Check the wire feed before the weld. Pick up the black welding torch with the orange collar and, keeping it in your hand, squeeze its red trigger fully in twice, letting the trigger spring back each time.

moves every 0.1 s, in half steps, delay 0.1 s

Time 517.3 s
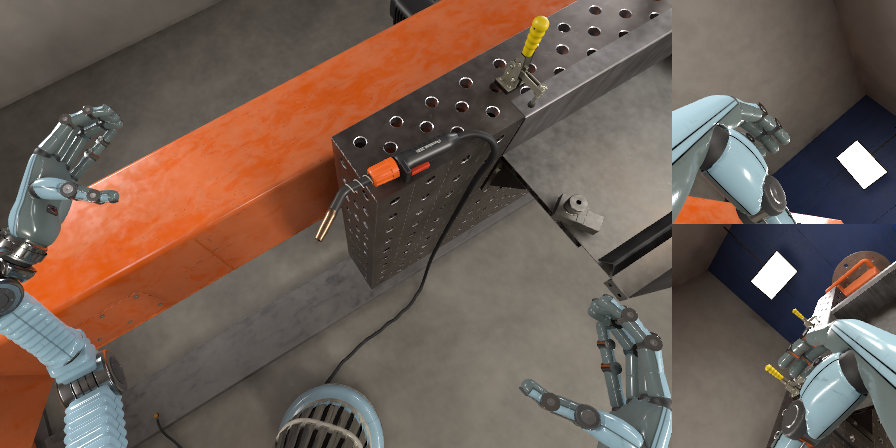C570 R562619257433507574574503567108t516523626i525655627m507655627r489656622l472656603e580685173 L412618324598501519519508402108t516477626i525345627m507345627r489344622l472344603e376689245

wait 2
R495500502499496503500
R486502508499490507500
R478502514501484511500
R470500520500478515500e499502512
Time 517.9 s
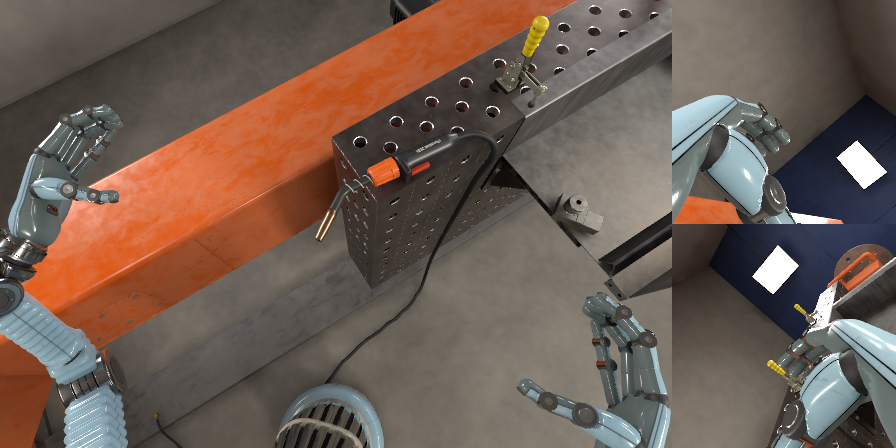C570 R560619257430506571572505570108t516523626i525655627m507655627r489656622l472656603e580685174 L412618324598501519519508402108t516477626i525345627m507345627r489344622l472344603e376689245

R462500522498472521500e501498511
R455498523498466525500e499500516
R448492521499460531500e496500524
R446486520497456537500e496500526
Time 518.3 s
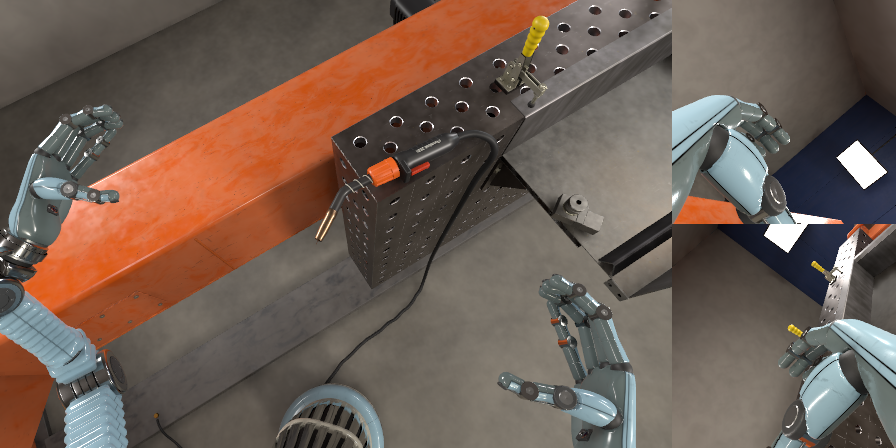C570 R551618262417494555554515583108t516523626i525655627m507655627r489656622l472656603e580685177 L412618324598501519519508402108t516477626i525345627m507345627r489344622l472344603e376690245

R445478519498452543500e495500528
R446470516496450550500e494502531
R454460515495450557500e493500534
R466450513494448564500e492500536
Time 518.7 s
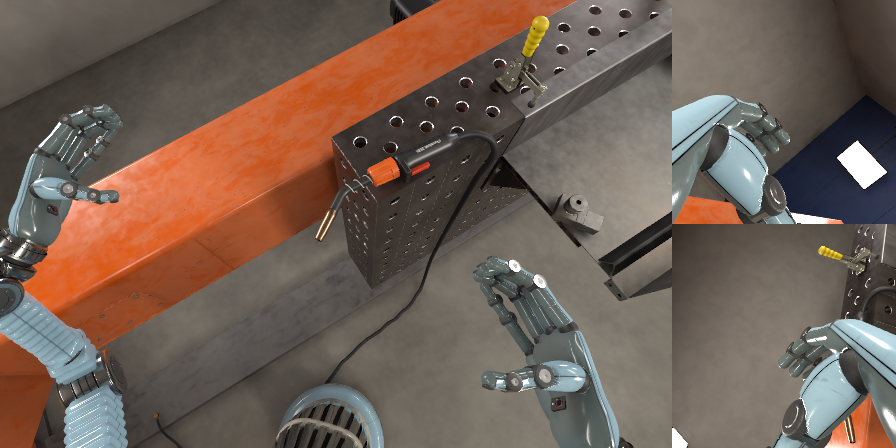C570 R538612264409466523513528595108t516523626i525655627m507655627r489656622l472656603e579685184 L412618324598501519519508402108t516477626i525345627m507345627r489344622l472344603e376689245

R482442517492448570500e491498539
R500440524488450574500e491496539
R518440536484450580500e490494540
R536444550479452584500e489494543
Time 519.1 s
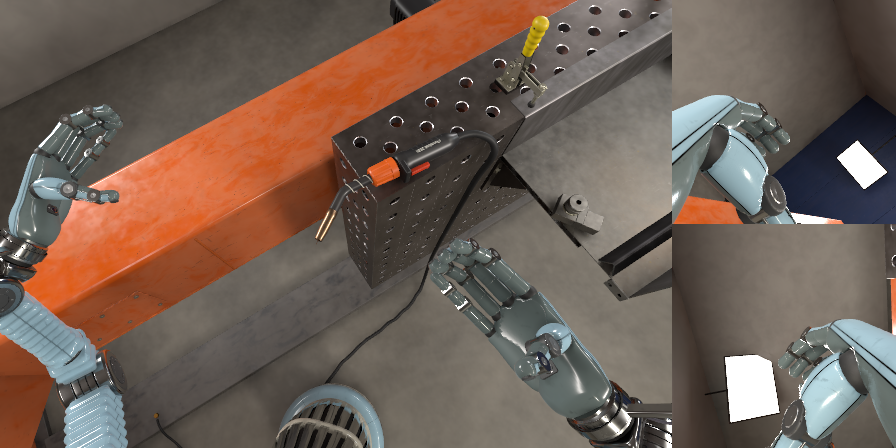C570 R535598267435424494460527588108t516523626i525655627m507655627r489656622l472656603e577684192 L412618324598501519519508402108t516477626i525345627m507345627r489344622l472344603e376689245

R553454568473456585500e487492543
R568470590467460587500e487490543
R576490608461462588500e486488542
R577516625454464587500e486486542
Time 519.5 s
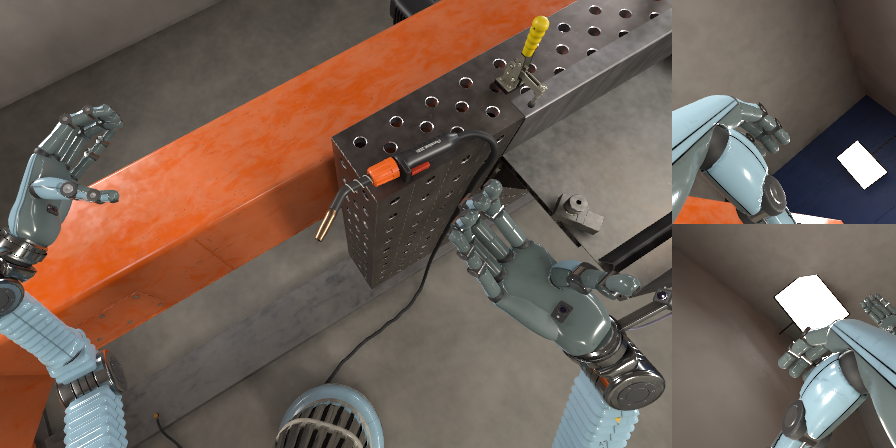C570 R549586282496400499423502563108t516523626i525655627m507655627r489656622l472656603e574682203 L412618324598501519519508402108t516477626i525345627m507345627r489344622l472344603e376689245

R571542641449468585500e483484541
R564568649443470583500e483482541
R554588651440472585500e485478540
R543606647436472586500e485474540
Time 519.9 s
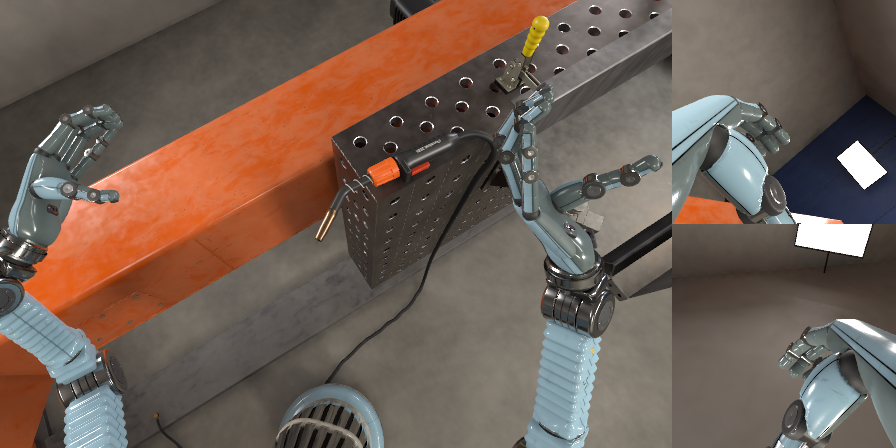C570 R567595314551424540417469547108t516523626i525655627m507655627r489656622l472656603e570679213 L412618324598501519519508402108t516477626i525345627m507345627r489344622l472344603e376689245

R527620637433472585500
R510628618433472584500
R492630598434476581500
R479628575437480575500e485466533
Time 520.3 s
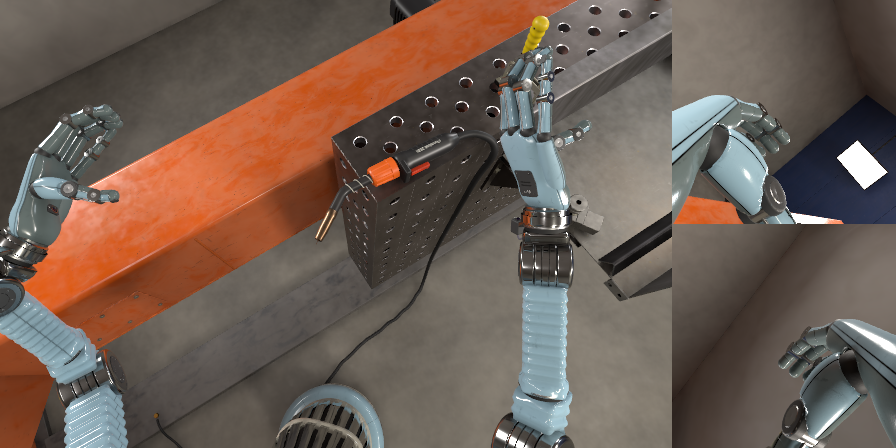C570 R574624346567493574436444553108t516523626i525655627m507655627r489656622l472656603e566673222 L412618324598501519519508402108t516477626i525345627m507345627r489344622l472344603e376689245

R466620555441482569500e483470530
R458608539446484564500
R455594523450486560500e487468524
R454578510454488554500e488468521
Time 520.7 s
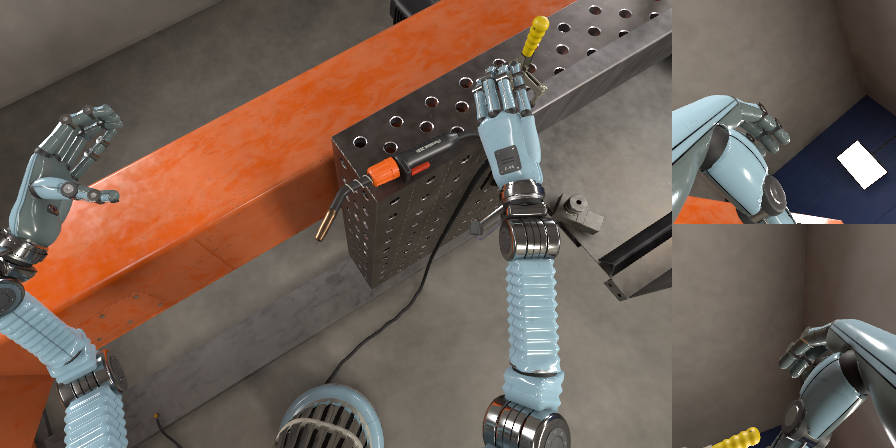C570 R566653360543557570458444571108t516523626i525655627m507655627r489656622l472656603e562666229 L412618324598501519519508402108t516477626i525345627m507345627r489344622l472344603e376690245

R457562502460490547500e487472519
R459548497465492540500e488476517
R464536492469494534500e489480514
R468526493476494529500e490482511
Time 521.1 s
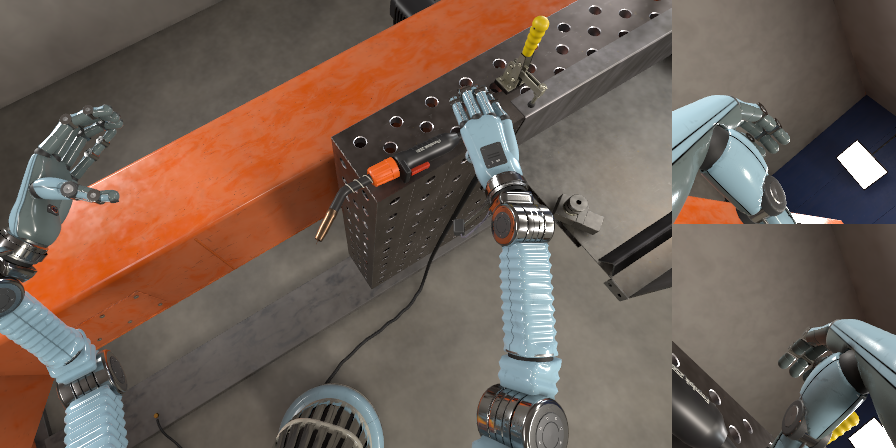C570 R555670360512586549471455585108t516523626i525655627m507655627r489656622l472656603e559660233 L412618324598501519519508402108t516477626i525345627m507345627r489344622l472344603e376690245

R474520492480496523500
R483512492486498517500
R489506494492498510500
R494502496495500504500
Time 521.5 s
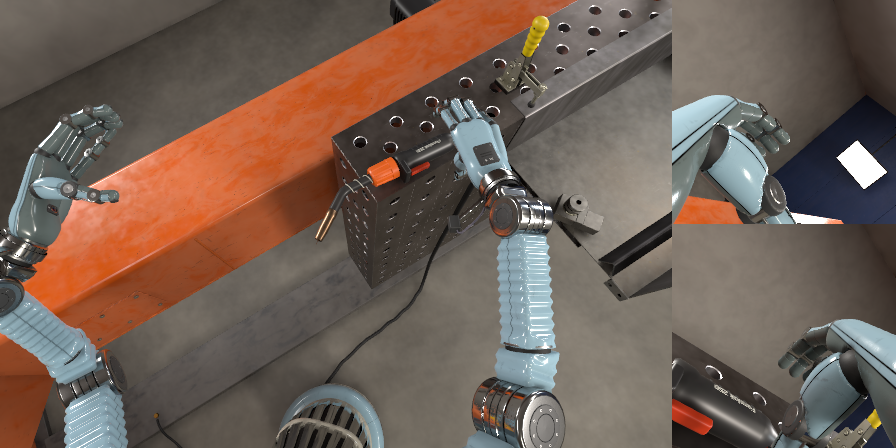C570 R548675358494593535476464590108t516523626i525655627m507655627r489656622l472656603e557657235 L412618324598501519519508402108t516477626i525345627m507345627r489344622l472344603e376689245

R499500498498500501500
hold
hold
R492520506t500503500i500496500m500496500r500496500l500498502
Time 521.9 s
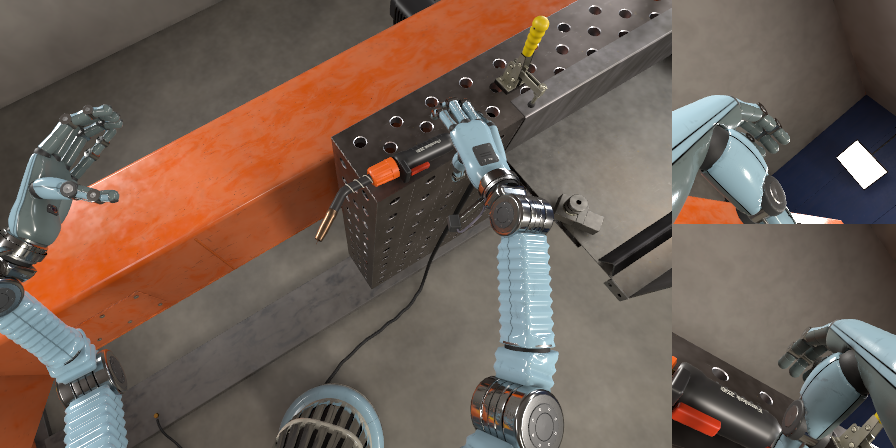C570 R548675357492594533476466591108t516523626i525655627m507655627r489656622l472656603e556657236 L412618324598501519519508402108t516477626i525345627m507345627r489344622l472344603e376689245

R484542514t500505500i500495500m500495500r500495500l500497502
R483558516t500505500i500495500m500495500r500495500l500497502
R488560512501500502500t500502500i500499500m500499500l500499501
R494558505t500506501i500496501m500497500
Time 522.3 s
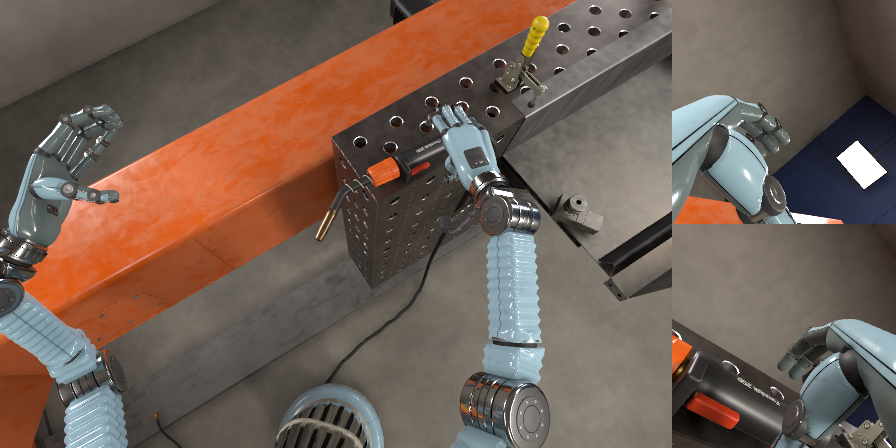C570 R545683360492594533476466591106t516527626i525650627m506650627r489651622l472653605e552660238 L412618324598501519519508402108t516477626i525345627m507345627r489344622l472344603e376689245

R498550501t500501500i500499500m500499500
R500536500
R501522497
R505510491i500501500
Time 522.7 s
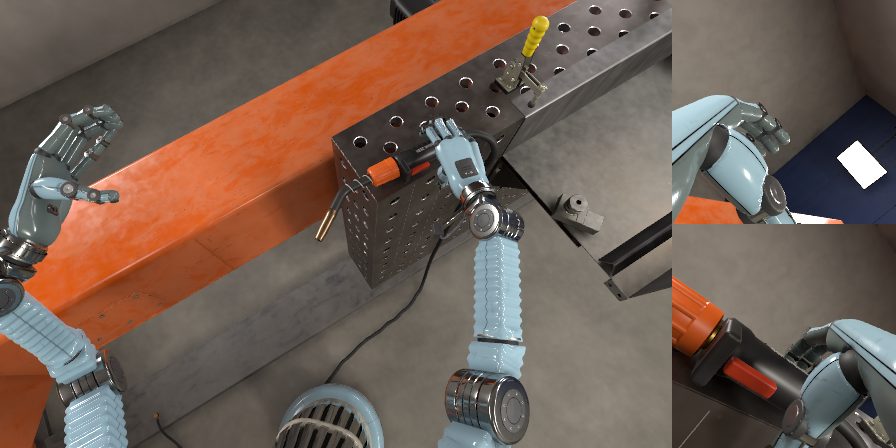C570 R544694361491594533476466591102t516530627i525648628m506649627r489650622l472653606e548665239 L412618324598501519519508402108t516477626i525345627m507345627r489344622l472344603e376689245

R510500482
R513498476e535508475
R513500474
R509500476
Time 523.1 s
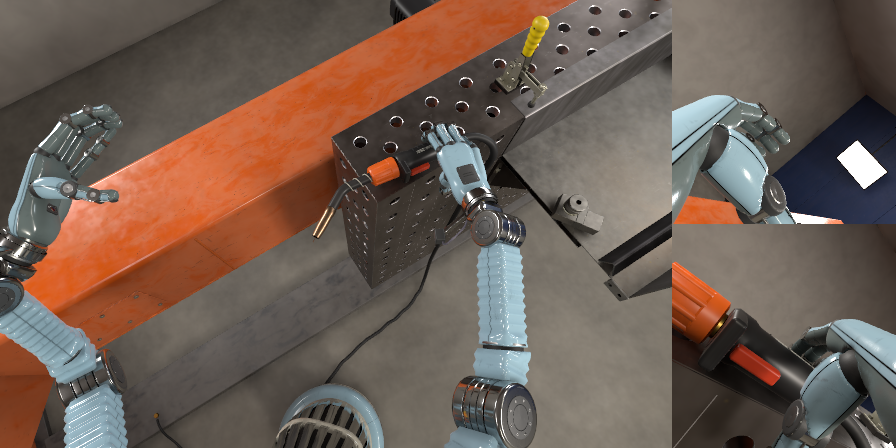C570 R546696358491594533476466591103t516529626i525649628m506649627r488651622l472653606e553667235 L412618324598501519519508402108t516477626i525345627m507345627r489344622l472344603e376689245

R505500482
R501498488r501497501
R499498498i500499500
R489498520
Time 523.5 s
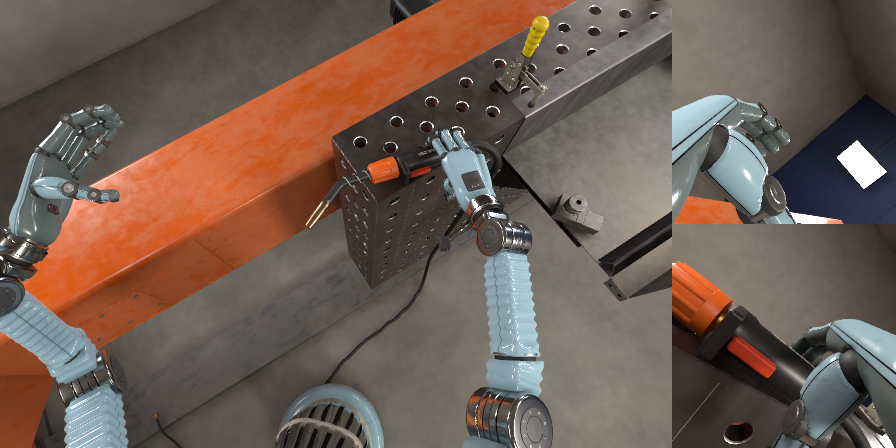C570 R547696355491594533477466591104t516529626i525650627m506649627r488651622l472653606e557668232 L412618324598501519518508402108t516477626i525345627m507345627r489344622l472344603e376689245

R479498540i500499500
R480500533
Rr500501500
R500498500 L501498497
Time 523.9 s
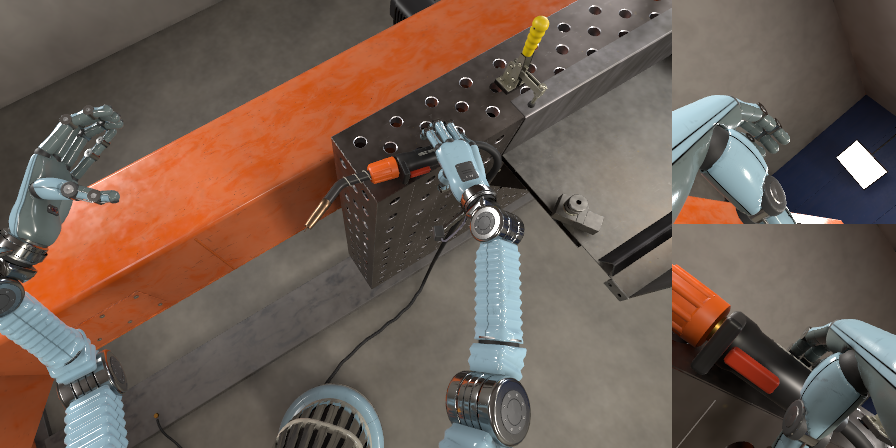C570 R544696361491594533476466591103t516529626i525649627m506649627r489649623l472653606e548665239 L412618324598501519519508402108t516477626i525345627m507345627r489344622l472344603e376690245

hold
Rt500501500i500498500m500497500r500499499l500499500
Rt500502502i500495500m500495500r500496499l500495500
Rt500505500i500495500m500495500r500496500
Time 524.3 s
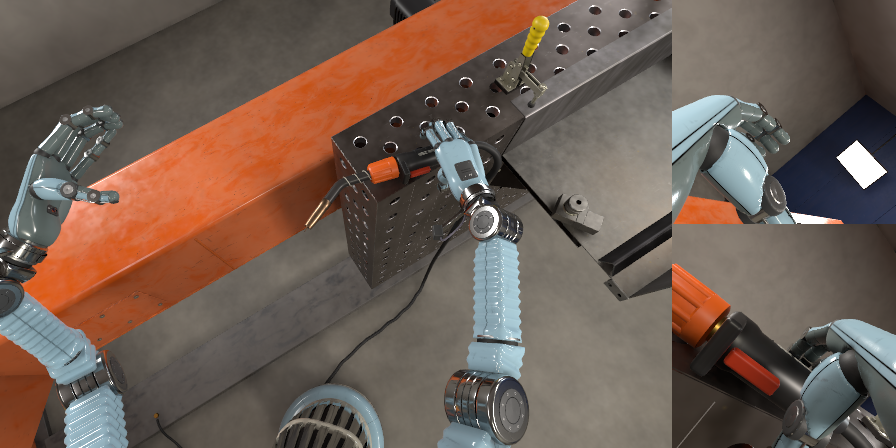C570 R544695360491594533476466591103t516529626i525648627m506648627r489649623l472652606e548665239 L412617323598501519519508402108t516477626i525345627m507345627r489344622l472344603e376689245

Rt500506500i500495500m500495500r500495500l500496499
Ri500495500m500495500r500495500l500495500
Ri500495500m500495500r500495500l500495500
Rt500502498i500495500m500495500r500495500l500495500
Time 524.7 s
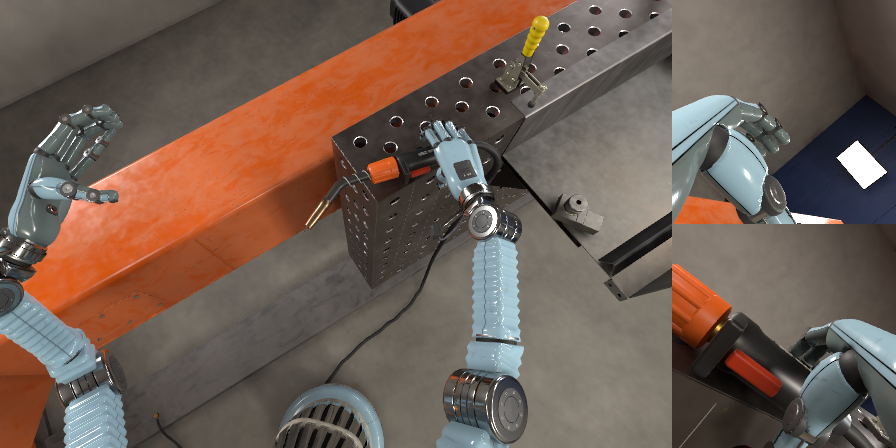C570 R544695361491594533476466591091t516534629i525641627m506641627r489643622l473645606e548665239 L412618324598501519519508402108t516477626i525345627m507345627r489344622l472344603e376689245

Rt500504499i500495500m500495500r500495500l500495500
Ri500495500m500495500r500495500l500495500
Rt500505500i500495500m500495500r500495500l500496500
Rt500505500i500495500m500495500r500495500l500496500
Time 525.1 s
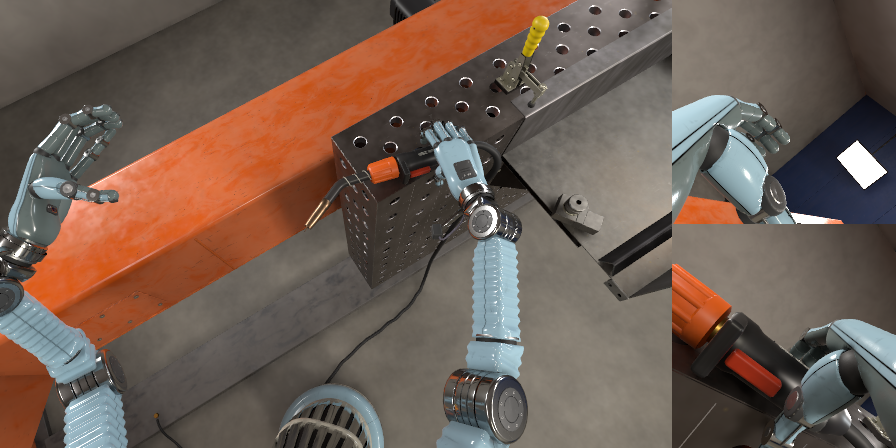C570 R544696361491594533476466591081t516537627i525635627m506635627r489636622l473637607e548665239 L412618324598501519519508402108t516477626i525345627m507345627r489344622l472344603e376689245

Rt500505500i500495500m500495500r500495500l500496500
Rt500505500i500495500m500495500r500495500l500496500
Rt500505500i500495500m500495500r500495500l500496500
Rt500505500i500495500m500495500r499495500l500496500
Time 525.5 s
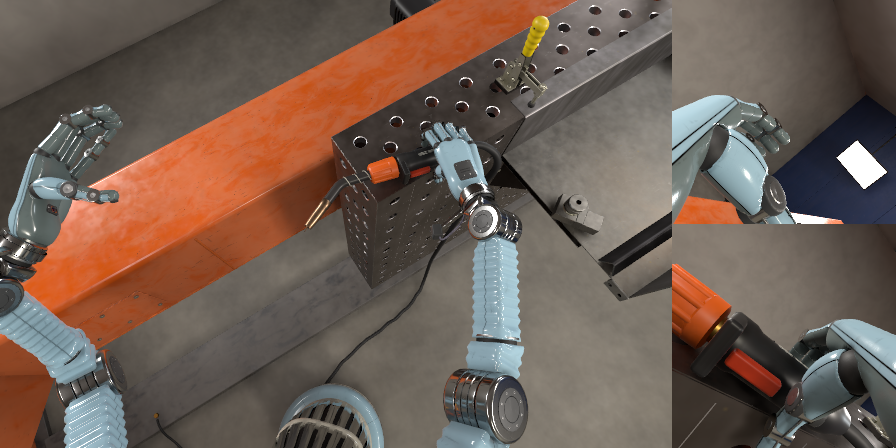C570 R544696361491594533476466591067t516545628i524628627m506628627r489630622l473632607e548665239 L412618324598501519519508402108t516477626i525345627m507345627r489344622l472344603e376689245

Rt500505500i500495500m500495500r499495500l500496500
Rt500505500i500495500m500495500r500495500l500496500
Rt500505500i500495500m500495500r500495500l500496500
Rt500505500i500495500m500495500r500499500l500501500
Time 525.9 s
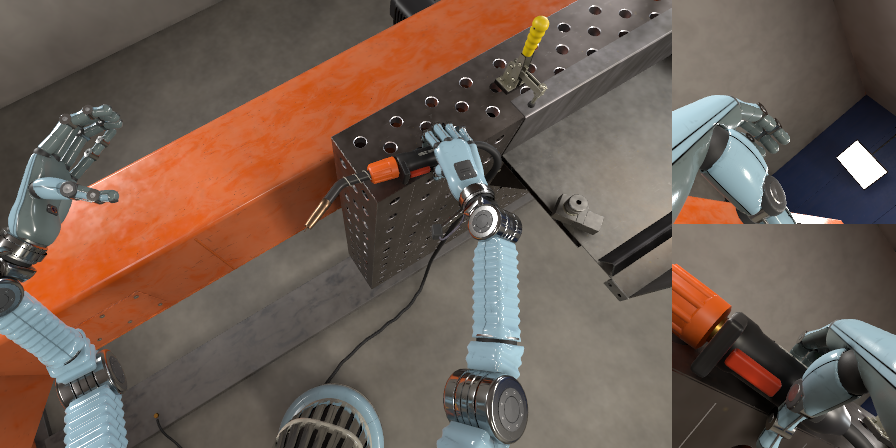C570 R544696361491594533476466591054t517551628i524622627m506622627r488623622l473627606e548665239 L412618324598501519519508402108t516477626i525345627m507345627r489344622l472344603e376689245

Rt500505499i500495500m500495500
R501500497t500499500i500495500m500495500r500501500
Rt500501500i500499500m500499500r500499500
Rt500508500i500495500m500497500r500498500
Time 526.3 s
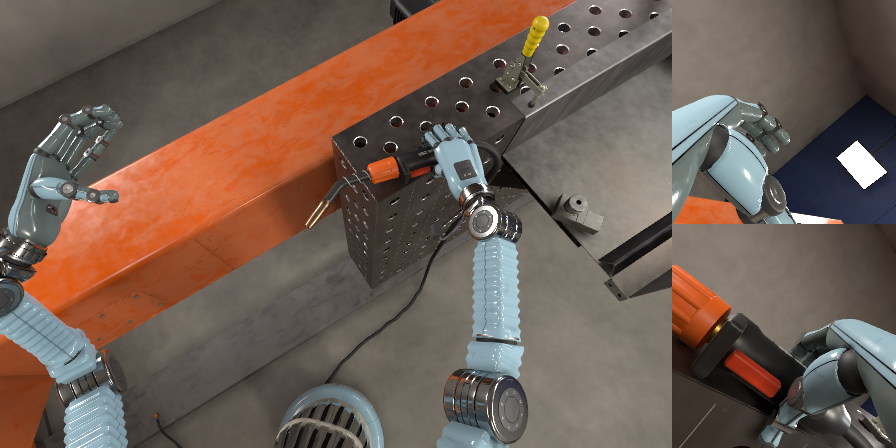C570 R544695361491594534476465591047t516554628i525618627m506618627r488623622l473628606e548665239 L412618324598501519519508402108t516477626i525345627m507345627r489344622l472344603e376689245

Rt500517499i499491499m500496499r500497500l500499500
Rt501520498i499487498m500494499r500497500
Rm500493499r500496500
Rt501518498i499486499m500492499l500499500
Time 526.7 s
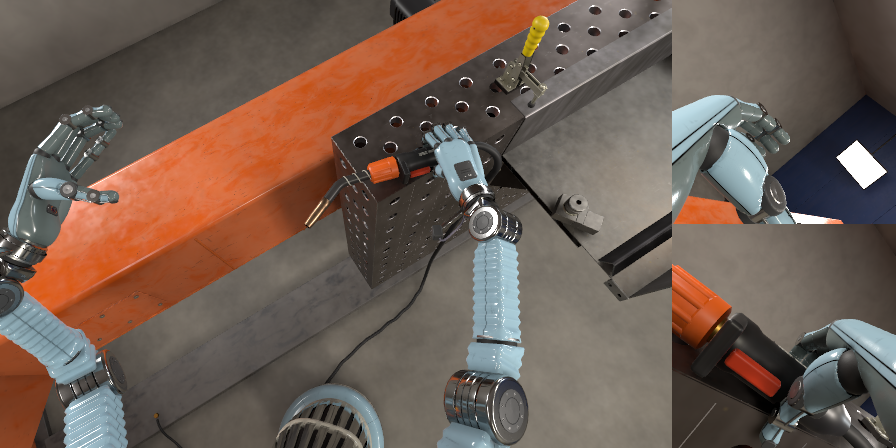C570 R544695360491594534476465591042t516559628i524617627m506618627r488622622l472627606e549665239 L412617324598501519518508402108t516477626i525345627m507345627r489344622l472344603e376689245

hold
hold
hold
R502494499
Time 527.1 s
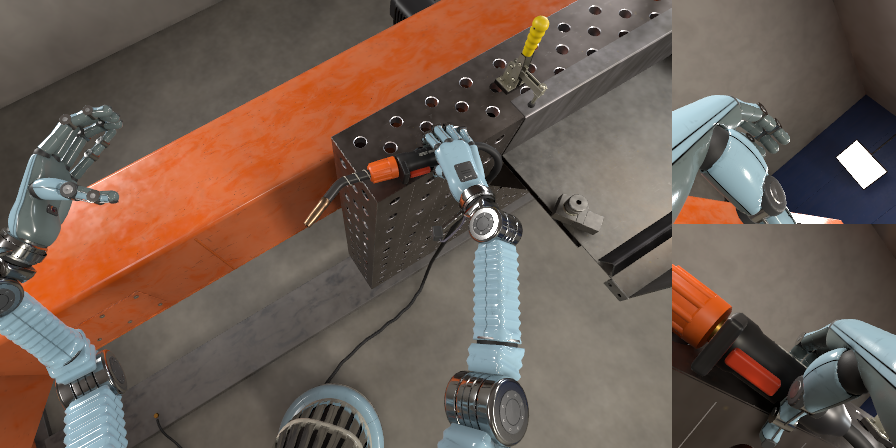C570 R544695360490593534476464590041t516560628i525617627m506618627r488622622l472627606e549666238 L412617323598501519518508402108t516477626i525345627m507345627r489344622l472344603e376689245

R502484495
R503468492
R505452491
R501438493
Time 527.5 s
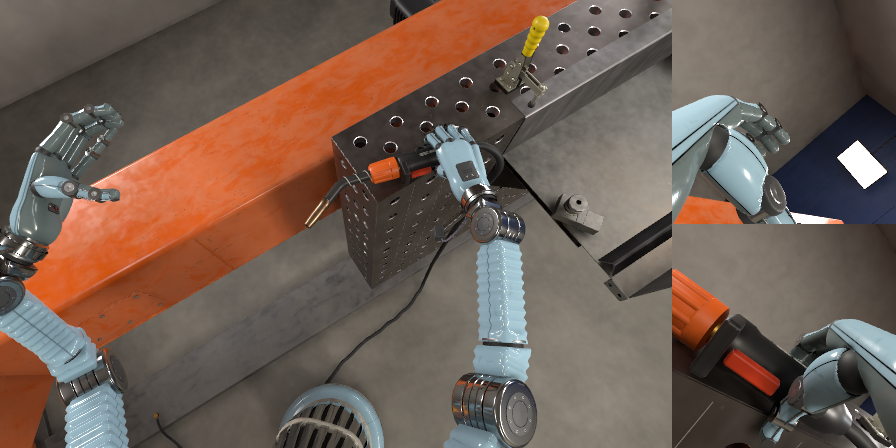C570 R545694360491594533476466591038t517561628i524616628m506616627r488622622l472627606e551666237 L412618325598501519519508402108t516477626i525345627m507345627r489344622l472344603e376689245

R498430492
R498448495r500496500l500498500
R500474496498500501500
R500490496
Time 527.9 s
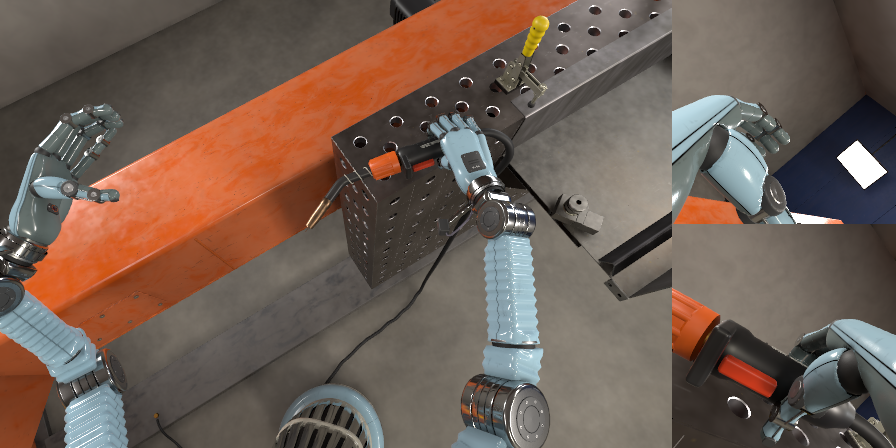C570 R545684359491594533476466591037t516562628i524616628m506614627r488620623l472626606e554662236 L412618324598501519519508402108t516477626i525345627m507345627r489344622l472344603e376689245

Ri499486497r500496499l500498500
hold
hold
hold
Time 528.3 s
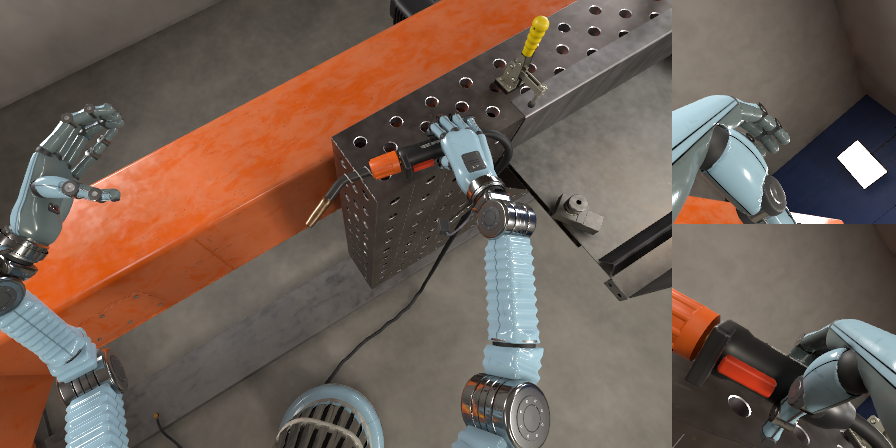C570 R545685359491594533476466591037t517562628i524616628m506614627r488620622l472626606e554661237 L412618324598501519519508402108t516477626i525345627m507345627r489344622l472344603e376689245

hold
hold
hold
Rr501496500l501498501
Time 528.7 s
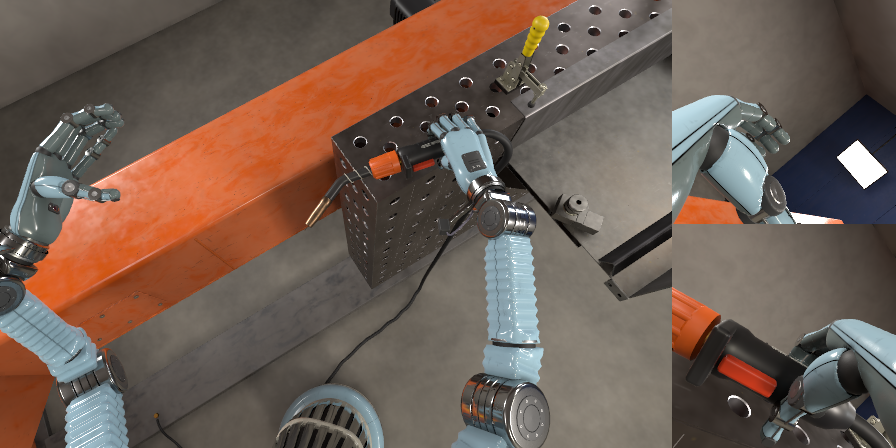C570 R545685359491594533476466591037t517562628i524616628m506614627r488620622l472626606e554661237 L412618324598501519518508402108t516477626i525345627m507345627r489344622l472344603e376689245

hold
hold
hold
hold
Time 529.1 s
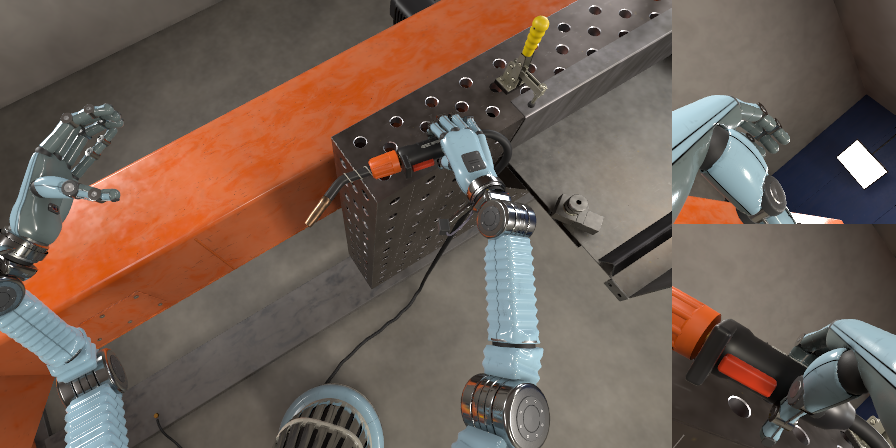C570 R545685359491594533476466591037t517562628i524616628m506614627r489619623l472625607e554661236 L412618324598501519518508402108t516477626i525345627m507345627r489344622l472344603e376689245

hold
hold
hold
hold
